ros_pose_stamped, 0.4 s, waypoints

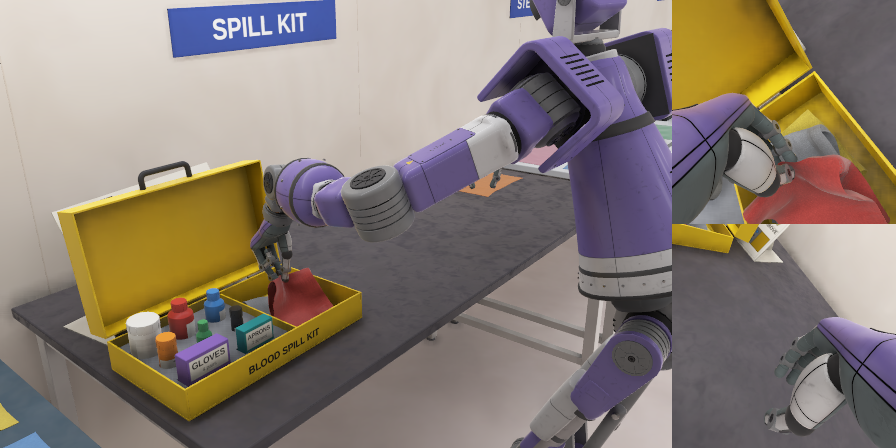R 379 -214 173, 1 0 -100, 83 56 1, 36, tips 15 22 124, 24 72 125, 6 73 125, -10 40 66. L 495 377 93, -30 -1 -96, -96 -2 30, 0, tips 14 -43 122, 23 -56 124, 5 -55 124, -10 -43 56. Base. Camera -418 1170 649, 65 -68 -35, -73 -68 -4
right_pose: {position: {x: 0.3795, y: -0.2142, z: 0.1726}, orientation: {x: 0.467, y: 0.884, z: 0.003, w: 0.001}}
right_gripper: {position: 0.0358}
right_thumb: {thumb_x: 0.0149, thumb_y: 0.0216, thumb_z: 0.1243}
right_index: {index_x: 0.0236, index_y: 0.0721, index_z: 0.1253}
right_middle: {middle_x: 0.0060, middle_y: 0.0727, middle_z: 0.1250}
right_ring: {ring_x: -0.0099, ring_y: 0.0400, ring_z: 0.0656}
left_pose: {position: {x: 0.4948, y: 0.3773, z: 0.0926}, orientation: {x: 0.705, y: -0.693, z: -0.104, w: 0.107}}
left_gripper: {position: 0.0000}
left_thumb: {thumb_x: 0.0145, thumb_y: -0.0433, thumb_z: 0.1221}
left_index: {index_x: 0.0229, index_y: -0.0558, index_z: 0.1242}
left_middle: {middle_x: 0.0054, middle_y: -0.0553, middle_z: 0.1240}
left_ring: {ring_x: -0.0102, ring_y: -0.0432, ring_z: 0.0560}
base: {forward: 0.0000, left: 0.0000, turn_left: 0.000}

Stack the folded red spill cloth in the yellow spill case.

right_pose: {position: {x: 0.3797, y: -0.2145, z: 0.1723}, orientation: {x: 0.467, y: 0.884, z: 0.003, w: 0.001}}
right_gripper: {position: 0.0357}
right_thumb: {thumb_x: 0.0150, thumb_y: 0.0216, thumb_z: 0.1243}
right_index: {index_x: 0.0236, index_y: 0.0727, index_z: 0.1253}
right_ring: {ring_x: -0.0099, ring_y: 0.0399, ring_z: 0.0655}
left_pose: {position: {x: 0.5132, y: 0.3783, z: 0.0687}, orientation: {x: 0.703, y: -0.690, z: -0.123, w: 0.126}}
left_thumb: {thumb_x: 0.0181, thumb_y: -0.0653, thumb_z: 0.1111}
left_index: {index_x: 0.0209, index_y: -0.0447, index_z: 0.1197}
left_middle: {middle_x: 0.0053, middle_y: -0.0446, middle_z: 0.1188}
left_ring: {ring_x: -0.0101, ring_y: -0.0424, ring_z: 0.0557}
base: {forward: 0.0000, left: -0.0001, turn_left: 0.000}
